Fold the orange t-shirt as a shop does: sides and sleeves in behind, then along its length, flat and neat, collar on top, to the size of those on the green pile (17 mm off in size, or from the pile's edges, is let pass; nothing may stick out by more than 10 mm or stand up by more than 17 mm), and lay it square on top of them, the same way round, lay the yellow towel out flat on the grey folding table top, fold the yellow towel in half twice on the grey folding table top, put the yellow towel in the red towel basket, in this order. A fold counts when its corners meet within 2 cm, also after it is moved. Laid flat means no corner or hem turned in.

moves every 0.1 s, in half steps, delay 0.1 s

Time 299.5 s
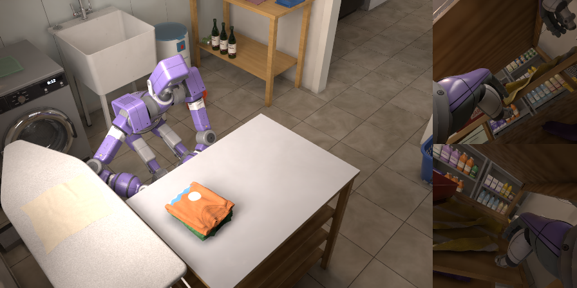C542 R433882522526593473547463420044t515517624i521576625m504576625r488577621e340838584 L471901573558553438466585541025t515474624i521435625m504434625r487435621e472869673

L501496498t499496500i500505500m500504500r500505500
L503496497t499496500i500506500m500504500r500505500
L503496497t500496500i500506500m500504500r500505500
L501496498t500496500i500506499m500504500r500505500
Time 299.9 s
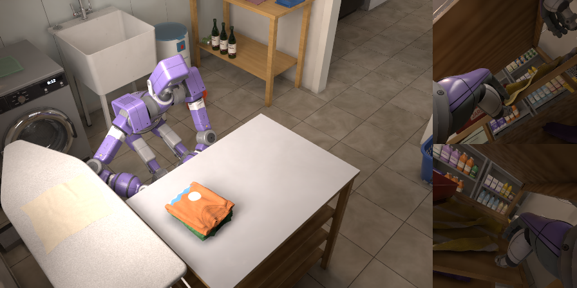C542 R433882522526593473547463420044t515517624i521576625m504576625r488577621e340838584 L472900572558553438466585541015t515470624i521441626m504438625r487442622e472869673

L501498498t500496500i500507499m500504500r500505500
L503498497t500496500m500505500r500505500
Lt500496500i500505500m500505500r500505500
Lt500495500i500505499m500505500r500505500
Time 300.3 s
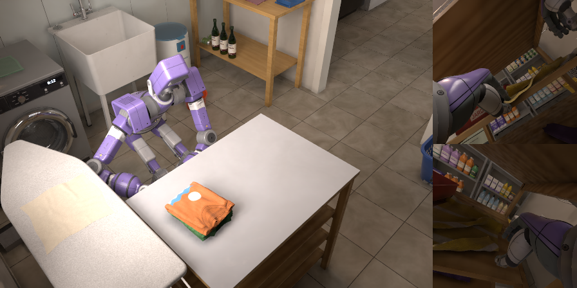C542 R433882522526593473547463420044t515517624i521576625m504576625r488577621e340838584 L472899572558553438466585541005t515465624i521447626m504444625r487448622e473869673

Lt500494500i500505499m500505500
Lt500493499i500503499m500506499
Lt500497499i500502499m500507499
L503502500t500489497i499506498m501505498
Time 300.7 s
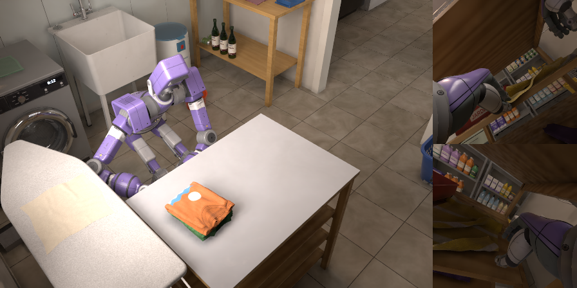C542 R433882522526593473547463420044t515517624i521576625m504576625r488577621e340838584 L472899572558553438466585541002t515464626i521449626m504446627r487453622e473869673

Lt502476491i498514494m501508495
Lt504464483i497521490m501512493
Lt505462481i498523489m501513493
hold
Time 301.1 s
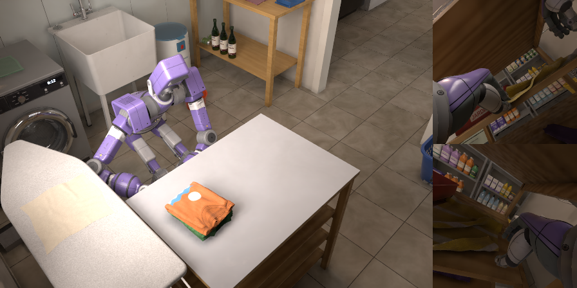C542 R433882522526593473547463420044t515517624i521576625m504576625r488577621e340838584 L472899572558553437467585541000t515462625i521449626m503446627r487453622e473869673

hold
Lm501514493
L499502502
L496492505503500503500
L494482508505500504500t504463480e513498506
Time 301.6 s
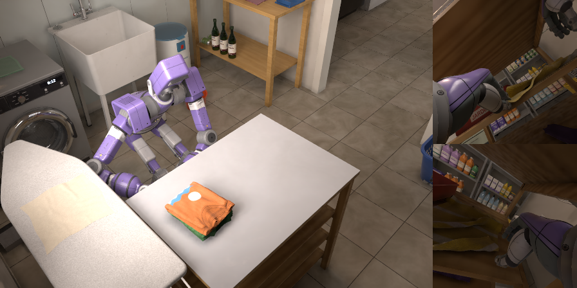C542 R433882522526593473547463420044t515517624i521576625m504576625r488577621e340838584 L472898572558553438466585541000t516461625i521450626m505446627r487453622e473869673

L492478509503500503500
L491478508503500503500
L492478506503500503500
L492478509503500503500
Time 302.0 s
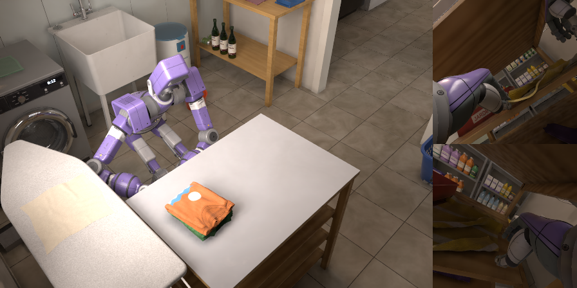C542 R433882522526593473547463420044t515517624i521576625m504576625r488577621e340838584 L470894574556556439464583543000t516461625i521450626m505447627r487453622e475869675

L489480514503500503500
L485482519503500503500
L484482523503500503500
L485484521
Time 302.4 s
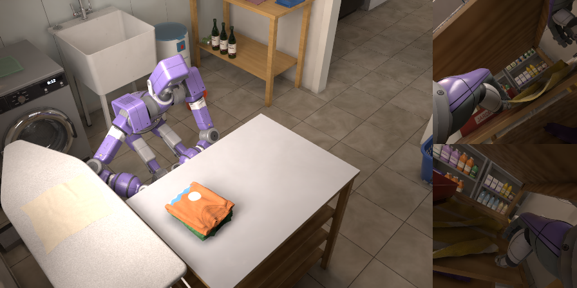C542 R433882522526593473547463420044t515517624i521576625m504576625r488577621e340838584 L467890578555559441463581546000t516461625i521450626m505447627r487453622e476869677

L484482520503500503500
L484482520e505502507
L485482521503500503500e505502507
L485484521503498503500e501502508
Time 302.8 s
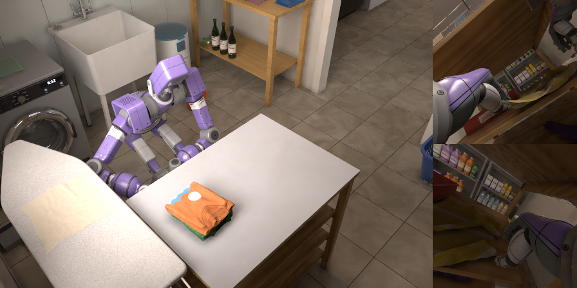C542 R433882522526593473547463420044t515517624i521576625m504576625r488577621e340838584 L464886582554561442462579547000t516461625i521450626m505447627r487453622e477870680

L485482521502498504500
L484482520503500503500
L485484521503500503500
L486486520t504463481
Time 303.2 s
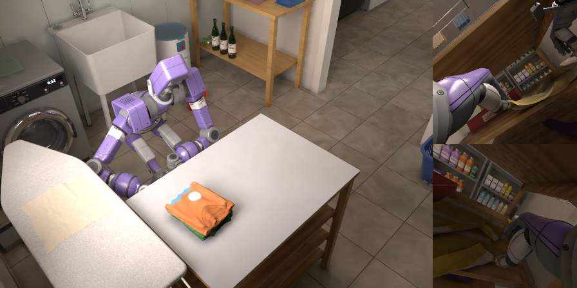C542 R433882522526593473547463420044t515517624i521576625m504576625r488577621e340838584 L461882586553563443460578548000t516461625i521450626m505448626r487453622e477871682

L492492509
hold
L500500500
hold
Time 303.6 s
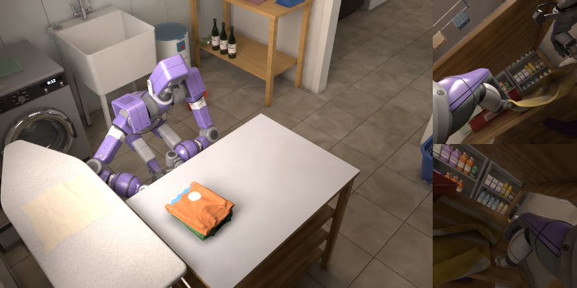C542 R433882522526593473547463420044t515517624i521576625m504576625r488577621e340838584 L459881589553564444459577549000t516460625i521449626m505451625r487453622e476871683

Li497523488
Li497524488
hold
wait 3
R505504507500496503500t500495500i500506500m500505500r500505500
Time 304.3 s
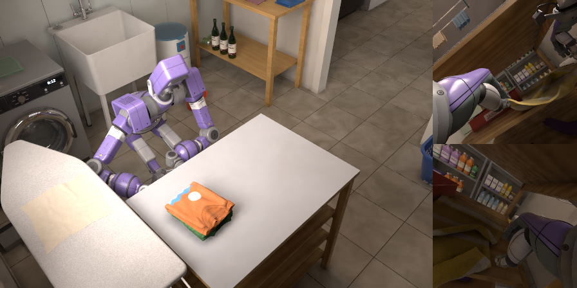C542 R433882522526593473547463420044t515517624i521576625m504576625r488577621e340838584 L459881589553564444459577549000t516457624i522447626m505457622r487453622e476871683

R509508515502492504500t500489500i500511500m500511500r500511500
R512510517501492506500t500485500i500515500m500515500r500515500
R512510517501492506500t500483500i500516500m500517500r500515500
R513508516502492504500t500484499i500517499m500517500r500516500
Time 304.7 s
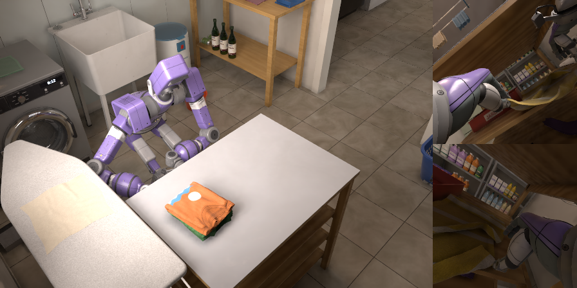C542 R435884525524594474552465422070t515505625i521590626m504590625r488590622e341838584 L459881589553564444459577549000t516457624i522447626m505457622r487453622e476871683

R511508514503490505500t500486499i500513499m500514500r500514500
R510510516502490507500
R510508516501492506500
R512508517502492504500
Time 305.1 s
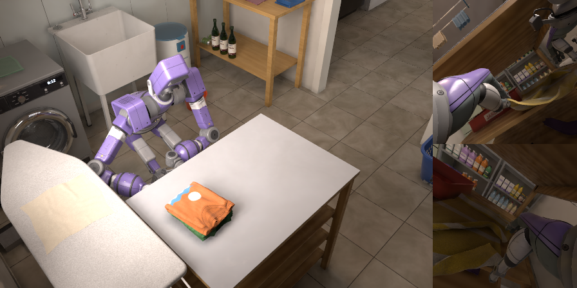C542 R438886528522595477558469425096t515488623i521604625m504606625r488606622e342838583 L459881589553564444459577549000t516457624i522447626m505457622r487453622e476871683

R512510517502492504500i500502499
R510510516501490506500
R511510514501490506500
R509512508504490508500
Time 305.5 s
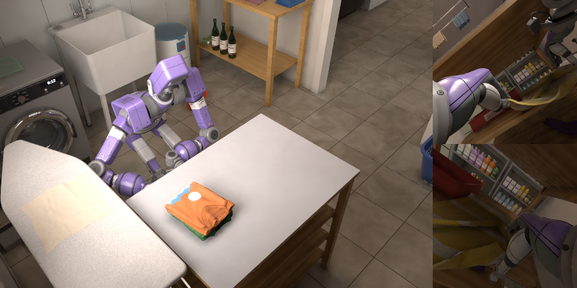C542 R440888532520596479564471428096t515488623i521602625m504606625r488606622e343839582 L459881589553564444459577549000t516457624i522447626m505457622r487453622e476871683

R506516502506490508500
R506516499506488508500
R504518498505488509500
R504516498507488511500
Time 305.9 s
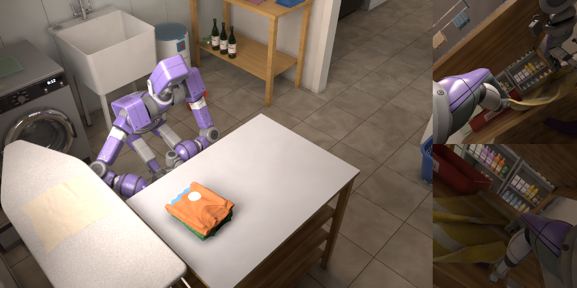C542 R441891533515598485572479434096t515488623i521602625m504606625r488606622e345838580 L459881589553564444459577549000t516457624i522447626m505457622r487453622e476871683

R506516499506488508500
R503512500
R499510502502498501500
R499510502
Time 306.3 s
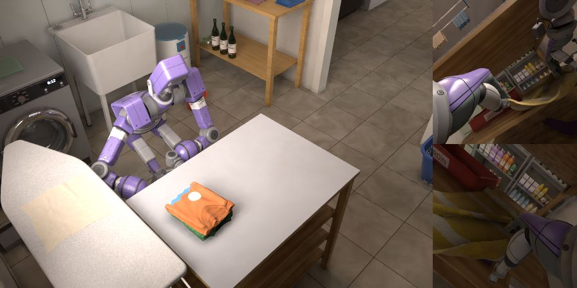C542 R442894533511599489577484438096t515488623i521602626m504606625r488606622e348837578 L459881589553564444459577549000t516457624i522447626m505457622r487453622e476871683

R500510500
R499510502
R499508502
R499508502
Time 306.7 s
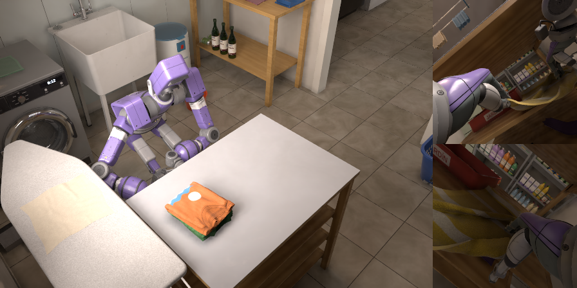C542 R442897533511599489577485438096t515488623i521602626m504606625r488606622e348838579 L459881589553564444459577549000t516457624i522447626m505457622r487453622e476871683

R498508499
R498506499
R500502500
hold
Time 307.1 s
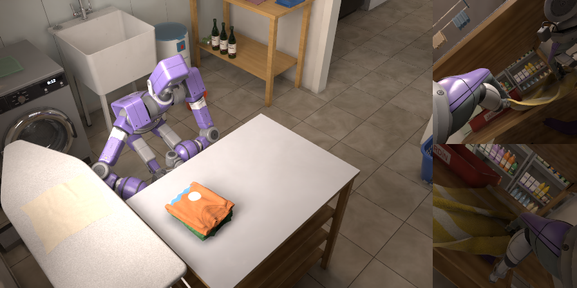C542 R441898533511599489577485438096t515488623i521602625m504606625r488606622e348839579 L459881589553564444459577549000t516457624i522447626m505457622r487453622e476871683

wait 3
Re503522513
R502500501e505542525
Re507548532
Re512548533
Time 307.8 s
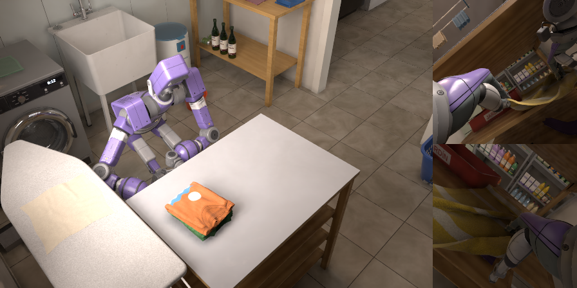C542 R442898533511599489577485438096t515488623i521602625m504606625r488606622e349843582 L459881589553564444459577549000t516457624i522447626m505457622r487453622e476871683

Re516550537
Re521552541
Re527552540
Re525540533
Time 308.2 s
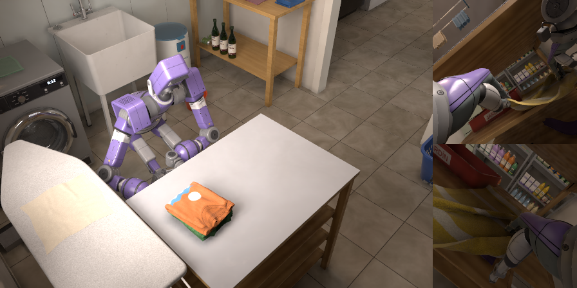C542 R442898533511599489577485438096t515488623i521602625m504606625r488606622e352854590 L459881589553564444459577549000t516457624i522447626m505457622r487453622e476871683

hold
hold
R497500500
R490500502 L498502499
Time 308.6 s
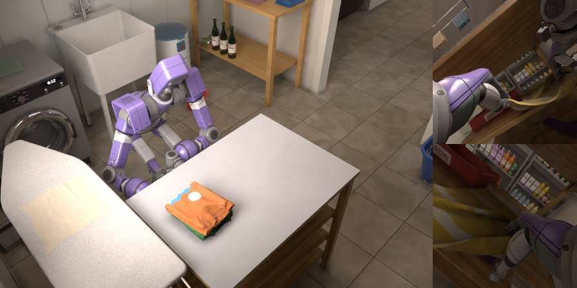C542 R442898533511599489577485438096t515488623i521602625m504606625r488606622e355859594 L459881589553564444459577549000t516457624i522447626m505457622r487453622e476871683

R481500508 L498504496
R478500511 L497506495
R478498511 L498506496
R477500509 L498506496
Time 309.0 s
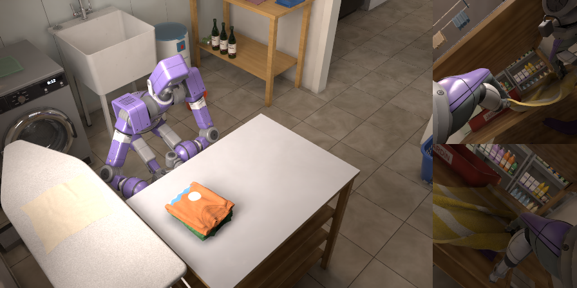C542 R438898535511599489577485438096t515488623i521602625m504606625r488606622e352858595 L459881588553564444459577549000t516457624i522447626m505457622r487453622e476871683

R477500509 L498506496
R478500511 L498506496
R478500511 L498506496
R477500509 L498506496
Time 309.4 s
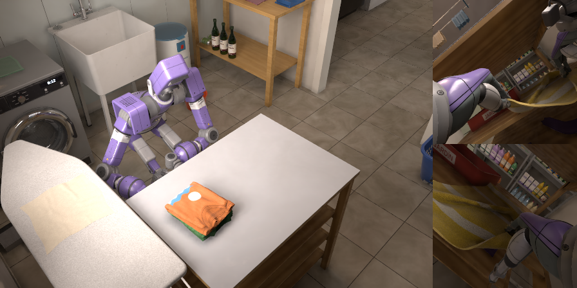C542 R433898537511599489577484438096t515488623i521602625m504606625r488606622e346857597 L458883587553564444459577549000t516457624i522447626m505457622r487453622e475871682

R478500511 L497506495
R480502509498502499500 L497506495
R480502509498504499500 L498506496
R481502510498504499500 L498504496
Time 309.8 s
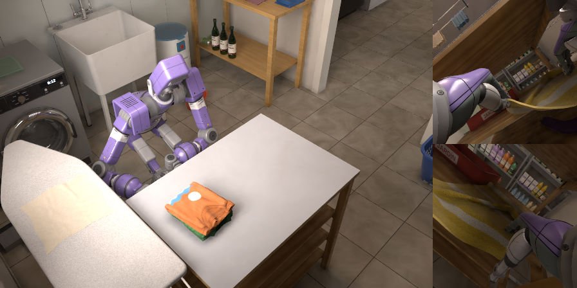C542 R428898539511599488576484438096t515488623i521602625m504606625r488606622e341856600 L458884586553564444459577549000t516457624i522447626m505457622r487453622e474871681

R481502510498504499500 L498504496
R481502510500504497500 L498504496
R481502510500504497500 L498504496
R481502510498504499500 L498504496
